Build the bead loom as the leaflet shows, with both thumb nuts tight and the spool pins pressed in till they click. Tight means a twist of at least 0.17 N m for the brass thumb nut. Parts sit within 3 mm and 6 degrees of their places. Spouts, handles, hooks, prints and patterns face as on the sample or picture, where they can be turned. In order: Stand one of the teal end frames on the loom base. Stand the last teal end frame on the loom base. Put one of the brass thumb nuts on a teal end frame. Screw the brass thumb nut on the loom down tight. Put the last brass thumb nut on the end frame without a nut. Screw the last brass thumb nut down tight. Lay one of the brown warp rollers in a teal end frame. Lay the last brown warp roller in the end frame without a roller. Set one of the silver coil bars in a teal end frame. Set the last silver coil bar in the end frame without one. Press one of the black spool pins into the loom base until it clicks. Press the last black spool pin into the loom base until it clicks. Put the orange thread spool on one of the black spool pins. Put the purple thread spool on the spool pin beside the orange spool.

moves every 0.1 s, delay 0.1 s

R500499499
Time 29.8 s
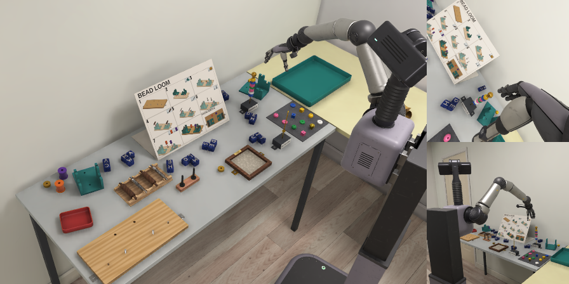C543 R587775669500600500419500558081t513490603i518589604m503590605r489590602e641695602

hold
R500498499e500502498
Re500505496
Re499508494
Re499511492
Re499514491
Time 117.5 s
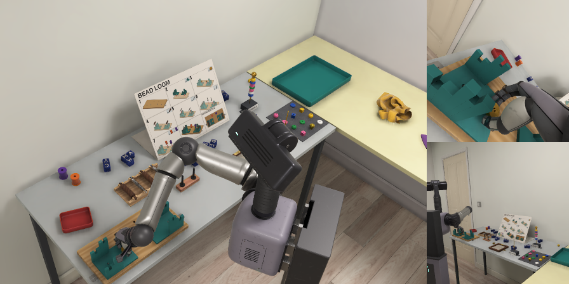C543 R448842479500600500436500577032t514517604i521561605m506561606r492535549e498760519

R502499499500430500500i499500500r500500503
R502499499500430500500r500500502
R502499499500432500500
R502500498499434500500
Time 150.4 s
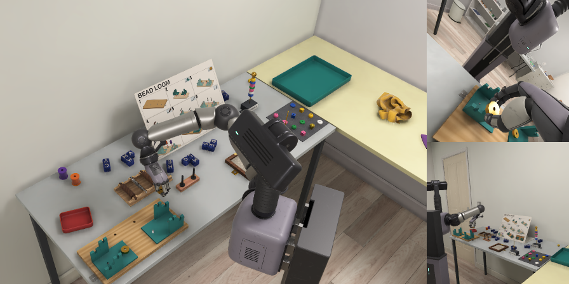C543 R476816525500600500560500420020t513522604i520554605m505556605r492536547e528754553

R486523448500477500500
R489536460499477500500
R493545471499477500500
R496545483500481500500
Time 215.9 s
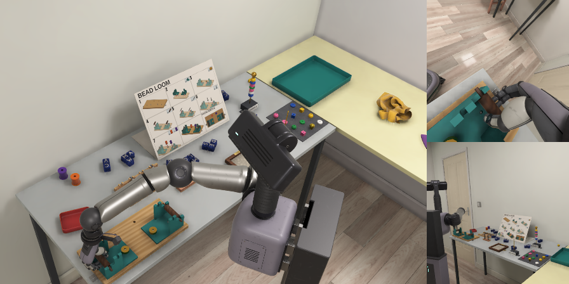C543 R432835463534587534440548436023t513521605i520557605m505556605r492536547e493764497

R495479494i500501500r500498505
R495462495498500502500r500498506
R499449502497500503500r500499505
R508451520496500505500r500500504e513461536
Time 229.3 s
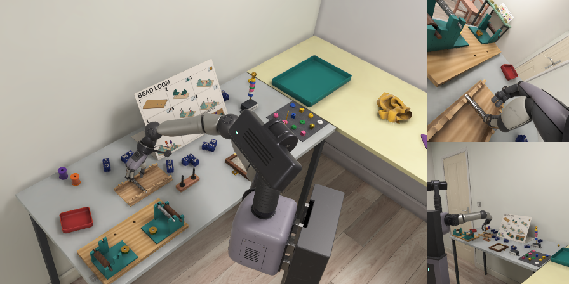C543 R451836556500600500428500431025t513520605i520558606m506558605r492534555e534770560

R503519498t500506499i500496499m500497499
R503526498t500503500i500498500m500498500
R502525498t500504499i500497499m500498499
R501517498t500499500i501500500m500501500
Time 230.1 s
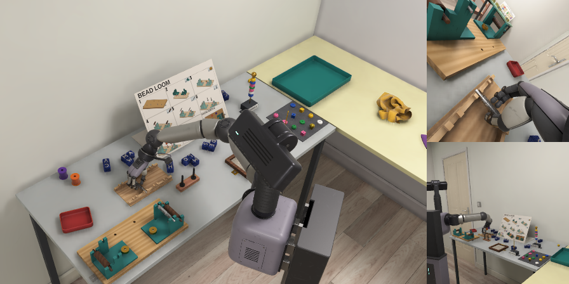C543 R451845555500600500428500431019t513523604i520555605m506556605r492534555e533774559

hold
R500499499500501500500t500504500i500496500m500494500
hold
Rt500504500i500496500m500494499
Rt500504500i500495500m500494499
Rt500499500m500499500
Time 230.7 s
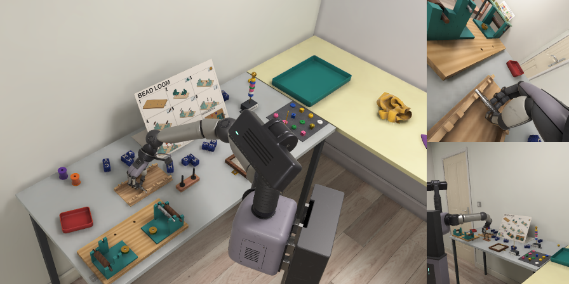C543 R451845555500600500427500431012t513527604i520552605m506550606r492534555e533774559

Ri500495500
Rt500503499i499499499m500498499
R501497499t501509498i499498499m499496498r500500499
R500489498t501514496i499497498m499494497r500500497
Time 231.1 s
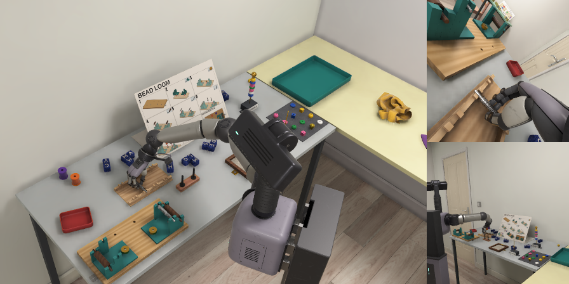C543 R451845555500600500427500431011t513525605i520548605m506549605r492534555e533774559

R500477495501499499500
R498460486503499497500i499495499e504480501
R496447477505499495500r500500498e502471499
R493440467506500493500i499495498r500500498e499464495
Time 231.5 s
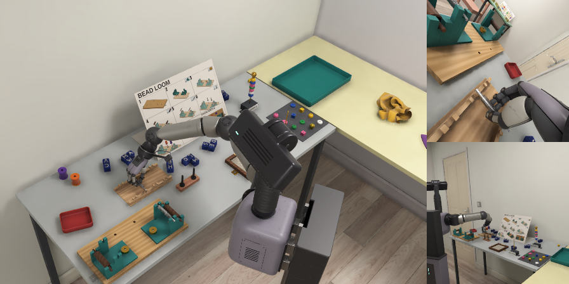C543 R451839554501600501428501431008t513528604i520549605m505548605r492534552e534770560

R492442459507500492500r500500498e491460490
R490453448507500492500e484461485
R488467439508500492500r500500498e477465480
R487481432508500492500e471471476
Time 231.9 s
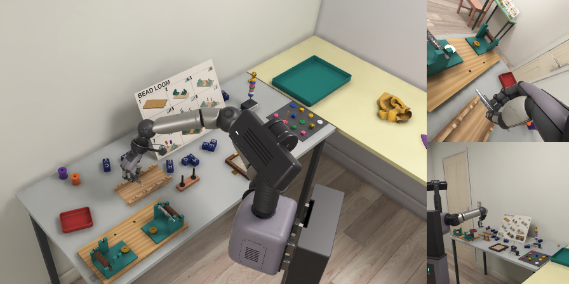C543 R449821542509599508428512431008t513528604i520549605m505548605r492534550e532758557

R486491429507500492500
R486496427506500492500t500511497r500501498
R486499427506500492500
R486499426506500493500
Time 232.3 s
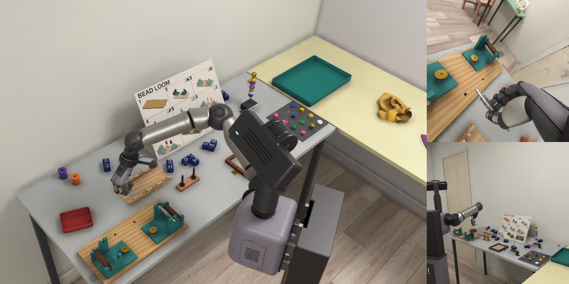C543 R446817523516597516430523433008t513528604i520549605m505548605r492534549e522749548

R486500426507500493500e460489452
R486500426507500493500r500501500e461494448
R486501426507500493500e463499444
R486503427506500493500e465504441
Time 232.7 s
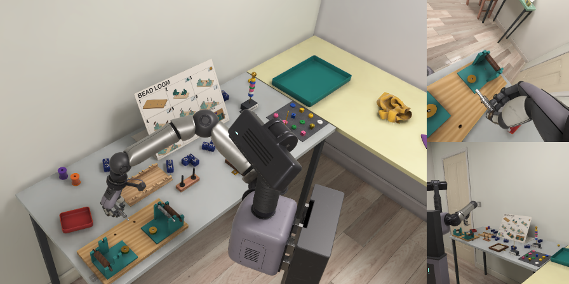C543 R442816497525594524433535435008t512528604i520549605m505548605r492535547e510745532

R488507430506500493500e467511440
R490513444505500494500e474516450
R494519461504500495500
R497516479
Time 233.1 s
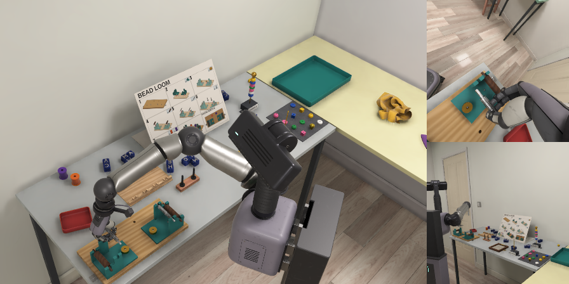C543 R439818475533589531436545438008t512528604i520549605m505548605r492536547e499748513

hold
R500502497501500500500
hold
hold
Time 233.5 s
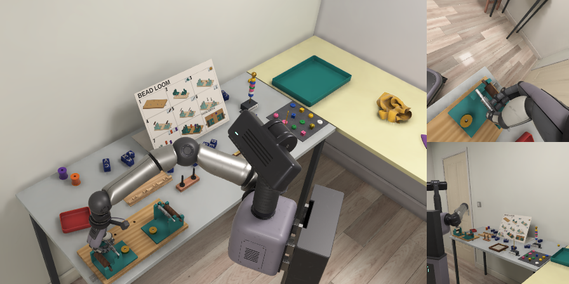C543 R438822469535588533437548439008t512528604i520549605m505548605r492536547e497751507

hold
R501503498500499500500
R501506497499498500500
R501509497
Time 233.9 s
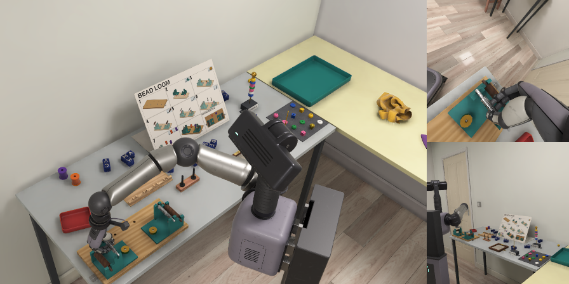C543 R438823469535587534437548439008t512528604i520549605m505548605r492536547e497751507

R500509498
R500510499
R501510499
R501508499
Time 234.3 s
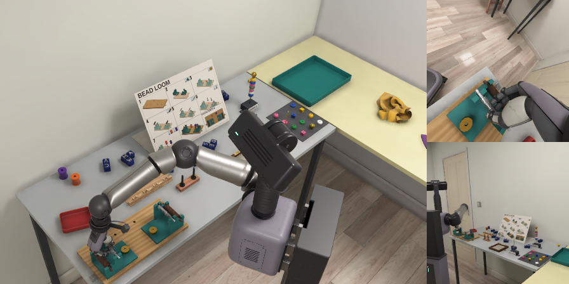C543 R438826469534588533438548438008t512528604i520549605m505548605r492536547e496753507

hold
hold
hold
Rt500509497i499497499m500496499
Rt500503499i500499500m500499500
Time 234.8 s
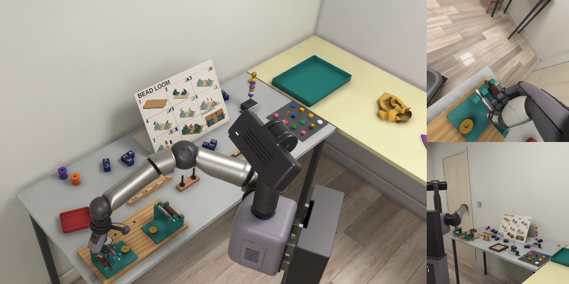C543 R438828468534588533438548438008t512528604i520549605m505548605r492536547e496754507

R500500500t500499500i500501500m500501500
Rt500498500i500502500m500502500
Rt500497500i500504500m500503500
R500498499t500496500i500505500m500505500
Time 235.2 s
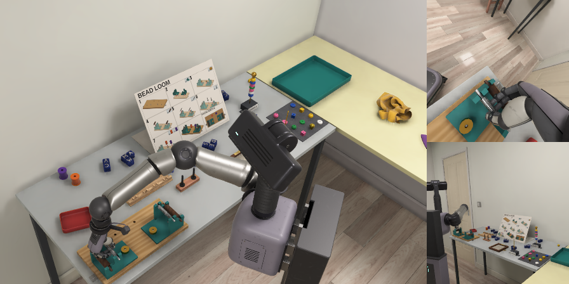C543 R438828468534588533438548438011t512526605i520550605m505550605r492536547e496754507

R499490498t500496500i500505500m500506500r500499504
R498480498t500498500
R506468508498500502500r500499505
R516462521497500504500r500499505
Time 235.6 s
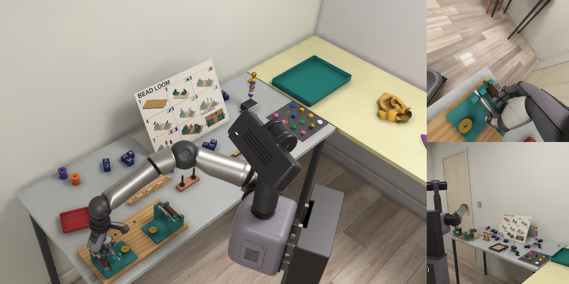C543 R438826468534588533438548438021t512522605i520555605m505555605r492535550e496753506

R528469538496500505500i500501501e531467551
R537481549495500505500
R541492555495500505500
R543497557495500505500
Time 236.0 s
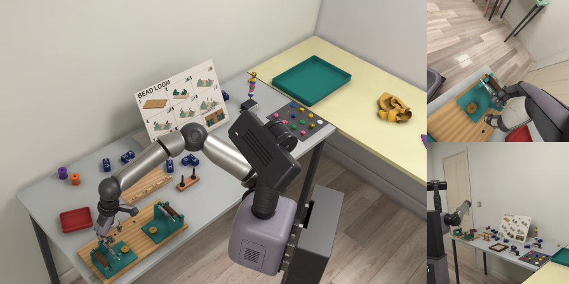C543 R443816476531590531436543436022t512522605i520556605m505556605r492534555e504743520

R543498556495500505500
R544499556495500505500e556499555
R544499556495500505500
R543499556495500505500
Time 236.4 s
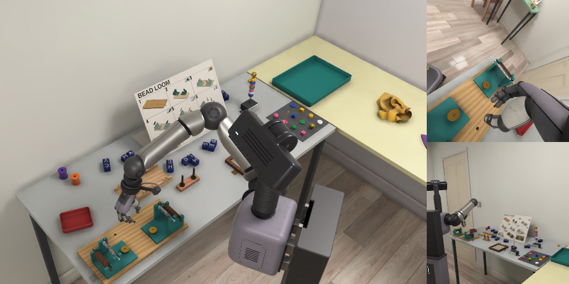C543 R455815495525594525434535434022t512522605i520557606m505556605r492534555e519739539

R543499556495501505500
R543499556495501505500
R543499556495500505500e571528533
R543499556495500506500e572536527
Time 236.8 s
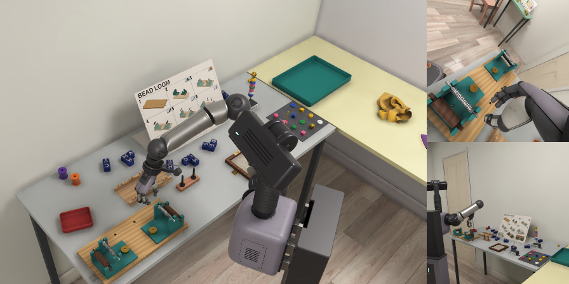C543 R470815517519597518431526432022t512522605i520557606m505556605r492534555e540743555

R542500556496500506500e571541520
R542500556496500505500
R542500556496500505500
R542500556495500505500
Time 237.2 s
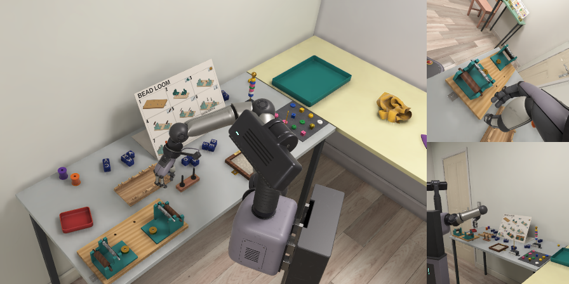C543 R481815534513598513430518431022t512522605i520557606m505556605r492534555e563755563

R542504556495500505500
R542509555495500505500
R539521551495501505500
R534531545495501505500
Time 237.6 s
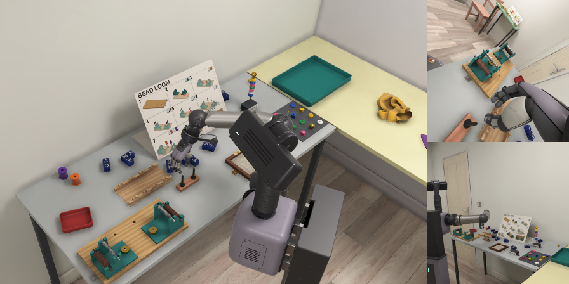C543 R495816555506600506429509430022t512522605i520557606m505556605r492534555e581772563

R525535534496501504500
R517532523497500503500
R509521512
hold
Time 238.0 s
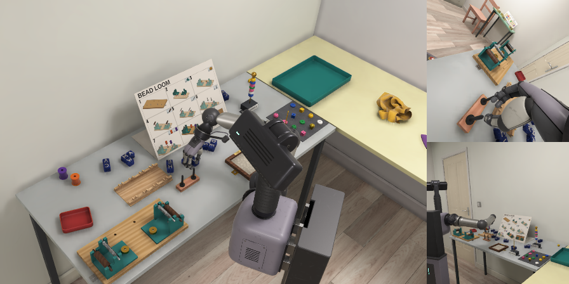C543 R504826568501600500428501430022t512522605i520557606m505556605r492534555e588783560

hold
R500500500
hold
hold
hold
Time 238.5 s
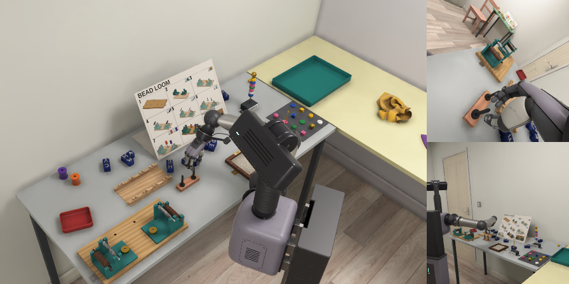C543 R505829569500600500428500430022t512522605i520557606m505556605r492534555e588784560

hold
R499500500
hold
hold
R499499499
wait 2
R499507499t501503499i500497499m500499499
R498515499t501508498i500495499m500497499r500500499
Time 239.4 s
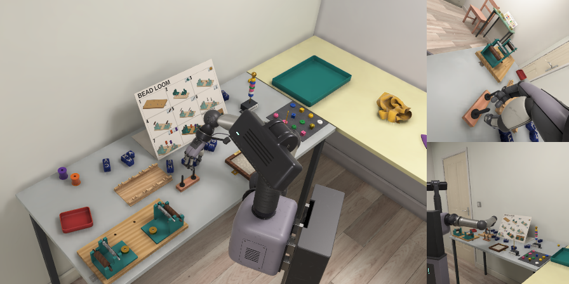C543 R505829569500600500428500430022t512522605i520557606m505556605r492534555e588783560

R498526499t501502500i500498500m500499500r500500501
R499533499t500504500i500498500m500498500r500500499
R500531499t500507498i499496499m500497499r500500498
R500525499t500499500i500499500m501500500r500500501
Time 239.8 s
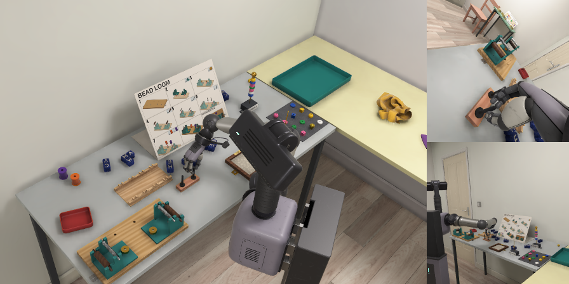C543 R504836569500600500428500430015t513526604i520553605m505554605r492534555e587782561

R500515499i500502500m500501501r500500501
Rt500495502
hold
hold
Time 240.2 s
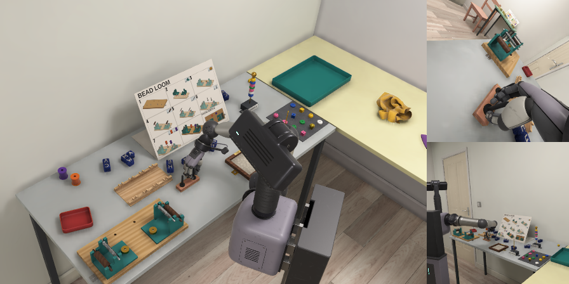C543 R504843569500600500428500430015t513526604i520553605m505554605r492534555e585781561

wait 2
Rt500506500i500496500m500495500
R499499499500501500500
Rt500506500i500496500m500495500
Rt500506500i500496500m500495500
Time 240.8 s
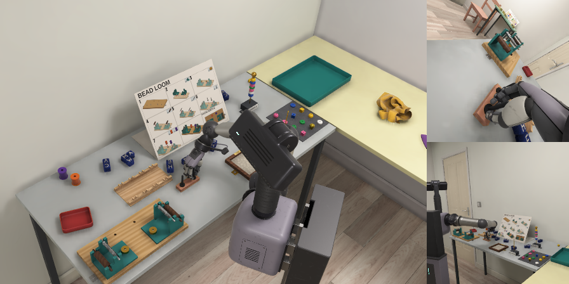C543 R504843569500600500428500430010t513529605i520551605m505551606r492534555e586781561

Rt500505500i500496500m500495500
Rt500501499i500496500m500495499
R500500499t500500499i500495500m500495500
Rt500506498i499499499m500499499
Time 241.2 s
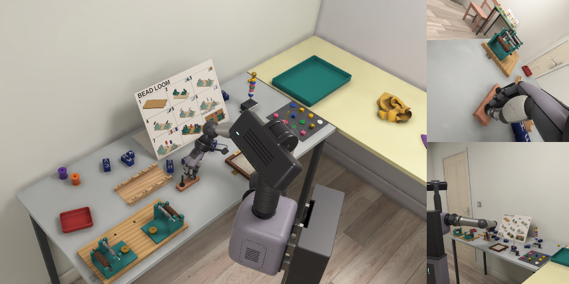C543 R504843569500600500428500431002t513532605i520548605m505546605r492534555e586781561

Rt501509498i499499499r500500498
Rm500500499
Rr500500497
R499498499t501506498
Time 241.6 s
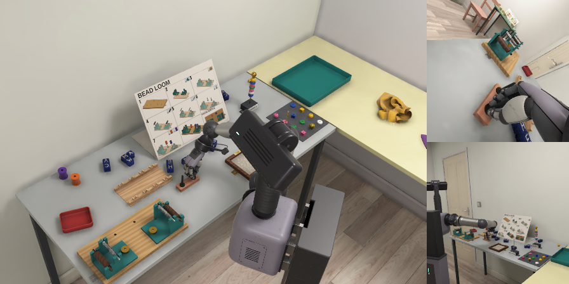C543 R505843569500600500428500431001t513533605i520548605m505545605r492534554e586781561

R499490499i500497499r500500498
R499479498500499500500
R499461498500498501500
R498448497r500501499
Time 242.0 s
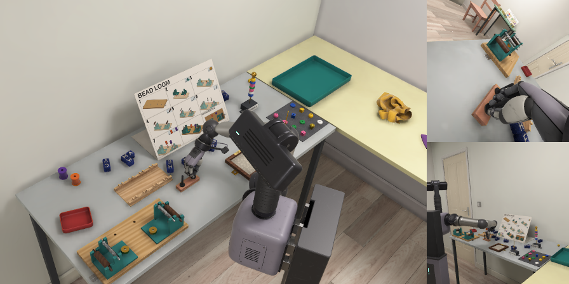C543 R504841569500600500428500431000t513534605i520548605m505545605r492534551e586781561

R491444490500497500500
R481449480500497500500
R469464468500496499500
R459480458500496500500
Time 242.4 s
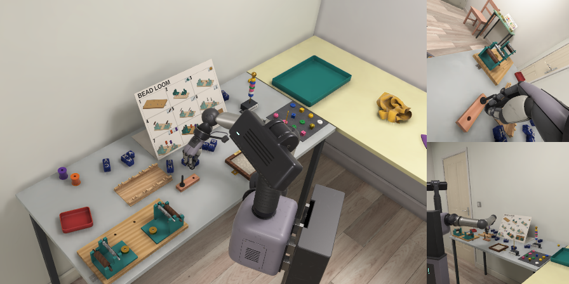C543 R503826568499600500430500429000t513534604i520548605m505545605r492535551e586780561

R454492453
R453498451500497500500
R452500451500497500500
R452501450499497500500
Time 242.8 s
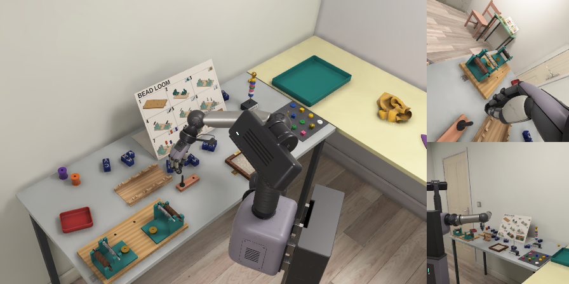C543 R489819552500600501433500426000t513534604i520548605m505545605r492535551e575767564

R451501450499497500500
R451500450499497501500
R451500450500497501500
R451501450500497501500
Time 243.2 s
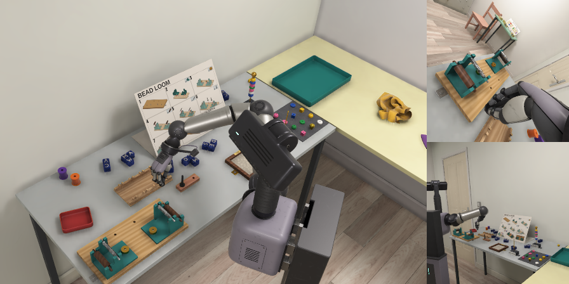C543 R476819538501600500435501424000t513534604i520548605m505545605r492535551e557754563

R453508451500497501500
R455517454500497501500e443502483
R463532462500497501500t501504499i499496498
R473543471500497501500
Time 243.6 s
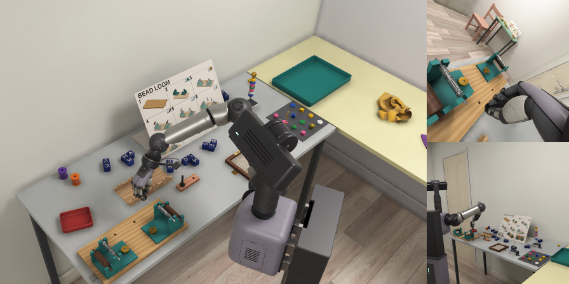C543 R459821520500600500439500421000t513534604i520548605m505545605r492535551e538750557

R484545482500497501500
R492538491
R497524496
R500512498
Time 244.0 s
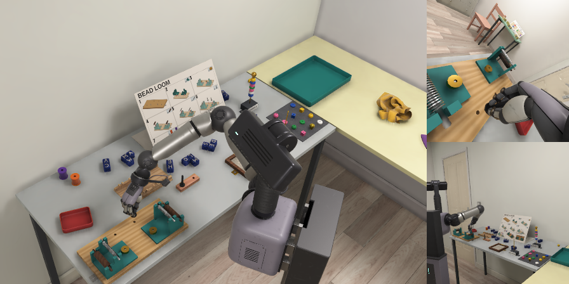C543 R452833513500600500441500419000t513534605i520548605m505544605r492535551e526756553

hold
R501501499500500500500
Ri499497499
hold
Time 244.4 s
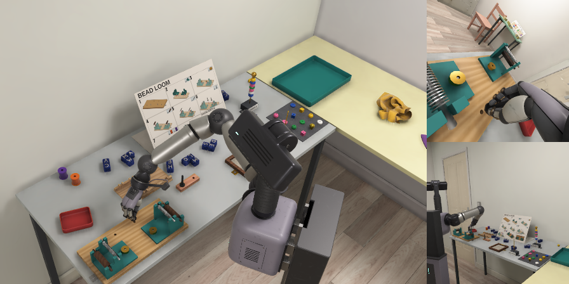C543 R452838512499600500441500419000t513534605i520548605m505544605r492535551e525758553

R501501500
R502504501
R502507502
R502508501
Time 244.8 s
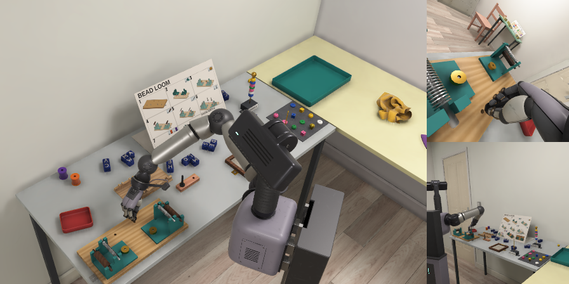C543 R452838512500600500441500419000t513534605i520548605m505544605r492535551e525759553

R501507500
R501507499
R501506499
hold
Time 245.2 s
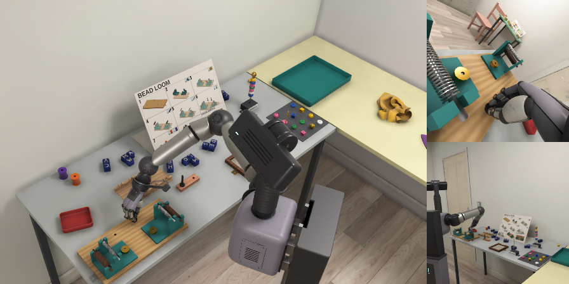C543 R453841513499600500441500419000t513534605i520548605m505544605r492535551e525760554

hold
hold
R500504499
R500506499
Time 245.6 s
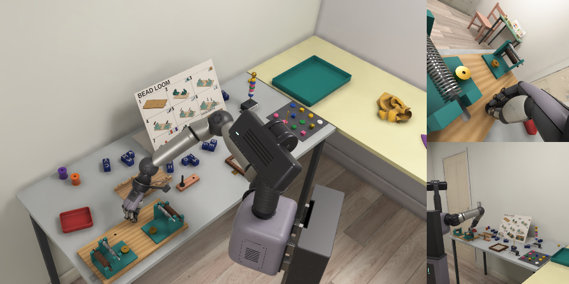C543 R453842513499600500441499419000t513534605i520548605m505544605r492535551e525761554

R500508499
R500509500m500499499
R501511500
R501512500
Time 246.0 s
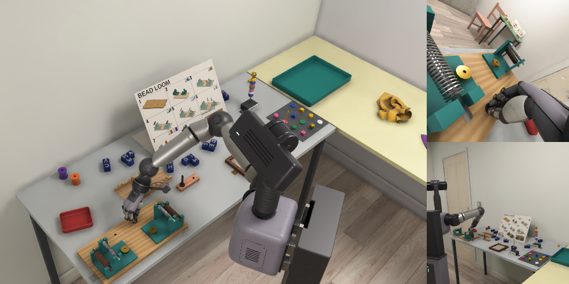C543 R453843513499600500441499419000t513534605i520548605m505544604r492535551e525761553

R501512500
hold
Rt502506499
hold
hold
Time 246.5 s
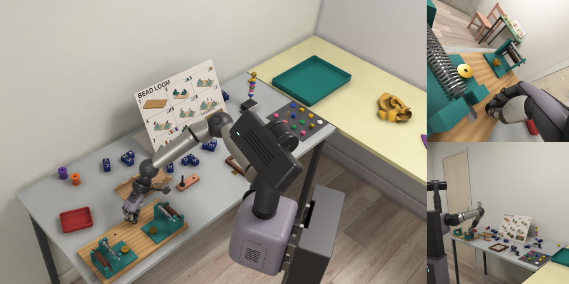C543 R453844513499600500441499419000t512534605i520547604m505544604r492535551e524762553

hold
R501505500
R501502500
R501498500
R500496500
R500495499
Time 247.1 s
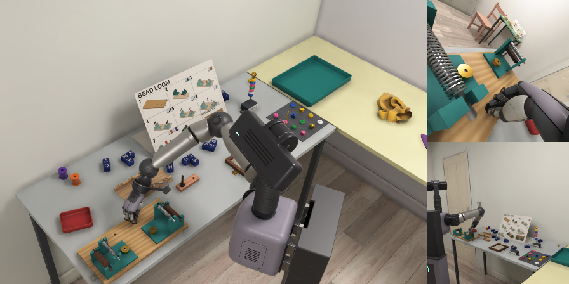C543 R453844513499600500441499419000t512534605i520548605m505544604r492535551e525762554

hold
Rt502504498m500500501
hold
hold
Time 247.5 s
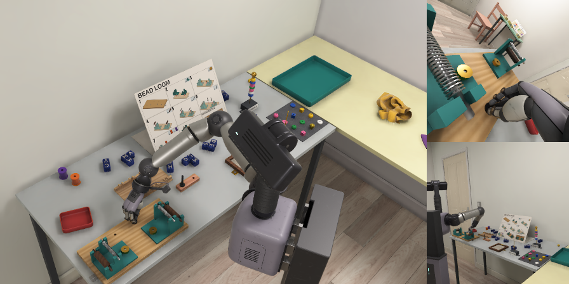C543 R453843513500600500441500419000t513535605i520549605m505544604r492535551e525761553

hold
Rt500502500i499497500
Rt499500500i500501500
Rt500499500i500502500m500502500
Rt500497500i500503500m500503500
Rt500496500i500504500m500505500
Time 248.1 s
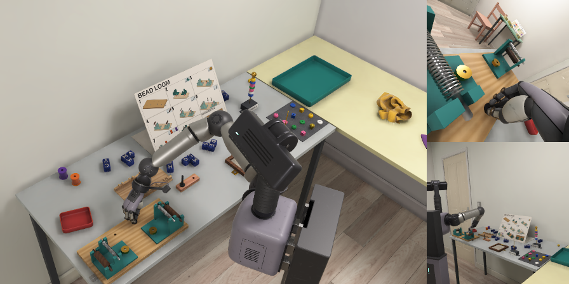C543 R453843513499600500441500419002t514533605i520550605m505545605r492535551e525761553

R501498499t500491500i500508500m500510500r500500501
R501490499t499490500m500510500r500499503
R501479499i500503500r500499504
R502466500
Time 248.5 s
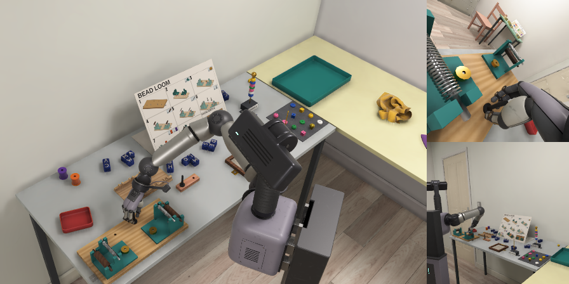C543 R453841513499600500441500419019t513524605i520558605m505555605r492534552e525760553

R505459504r500500502
R516462516
R529471529
R541483540
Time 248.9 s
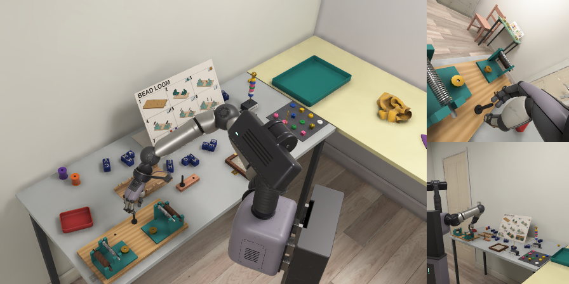C543 R455829516499600500441500419022t513522605i520557605m505557605r492534555e530754555

R547492546e556509520
R549497548500499499500e558515518
R549499549
R549499549
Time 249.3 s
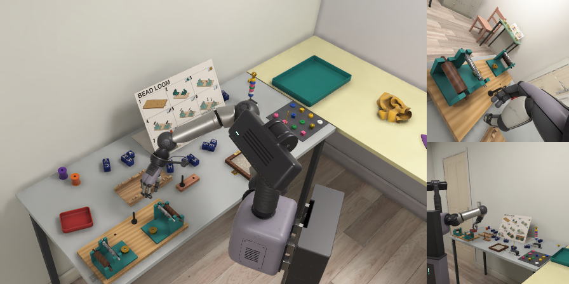C543 R468826530499600500441499419022t513522605i520557605m505557605r492534555e547755562

R549500549
R549500548
R547502547
R538506538
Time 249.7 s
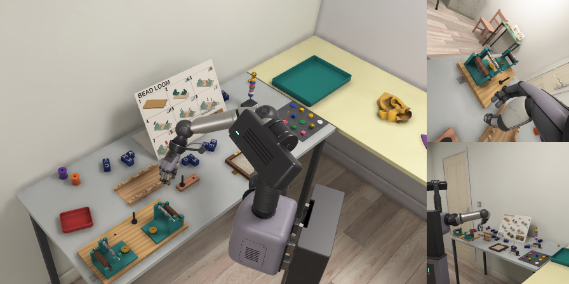C543 R485826549500600500442500419022t513522605i520557605m505557605r492534555e565762565

R528510528
R516509516
hold
hold
